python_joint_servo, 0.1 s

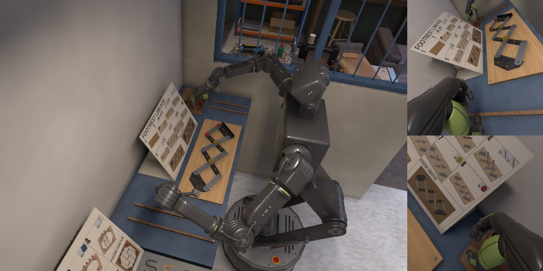R joints 87 69 -94 102 76 -49 20, 522 -321 889, -1 0 -100, 95 31 -1, 24, tips 15 27 124, 24 66 125, 6 66 125, -10 40 66, -21 39 59. L joints 43 47 -11 85 -97 100 129, 490 339 920, 0 0 -100, -38 93 0, 18, tips 17 -24 106, 17 -70 108, 6 -43 74, -10 -40 66, -21 -39 60. Torso joints 367. Base. Camera 270 936 1950, 12 -69 -71, -98 -21 4
right.servo_j([1.520, 1.208, -1.635, 1.777, 1.328, -0.849, 0.348])
right.gripper.move(0.024)
right.move_thumb(0.015, 0.027, 0.124)
right.move_index(0.024, 0.066, 0.125)
right.move_middle(0.006, 0.066, 0.125)
right.move_ring(-0.010, 0.040, 0.066)
right.move_little(-0.021, 0.039, 0.059)
left.servo_j([0.751, 0.812, -0.200, 1.478, -1.692, 1.753, 2.251])
left.gripper.move(0.018)
left.move_thumb(0.017, -0.024, 0.106)
left.move_index(0.017, -0.070, 0.108)
left.move_middle(0.006, -0.043, 0.074)
left.move_ring(-0.010, -0.040, 0.066)
left.move_little(-0.021, -0.039, 0.060)
torso.move(0.367)
base.move(0.000, 0.000, 0.000)

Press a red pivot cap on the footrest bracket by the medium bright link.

right.servo_j([1.500, 1.198, -1.606, 1.589, 1.476, -0.829, 0.112])
right.gripper.move(0.025)
right.move_thumb(0.014, 0.026, 0.124)
right.move_index(0.024, 0.067, 0.125)
right.move_middle(0.006, 0.067, 0.126)
left.move_thumb(0.016, -0.023, 0.106)
left.move_index(0.017, -0.071, 0.108)
left.move_ring(-0.010, -0.040, 0.065)
